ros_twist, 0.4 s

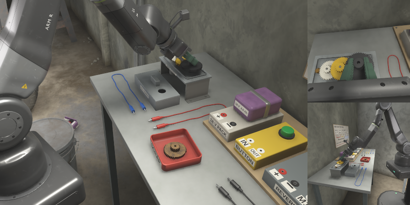R 669 -36 123, 68 -24 -69, -34 -94 -1, 23. Base. Camera -48 -582 593, 57 57 -59, 71 -70 1

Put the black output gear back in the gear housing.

twist: {linear: {x: 0.000, y: 0.000, z: -0.001}, angular: {x: -0.01, y: 0.02, z: 0.00}}
gripper: {position: 0.035}
cmd_vel: {linear: {x: 0.000, y: 0.000}, angular: {z: 0.000}}
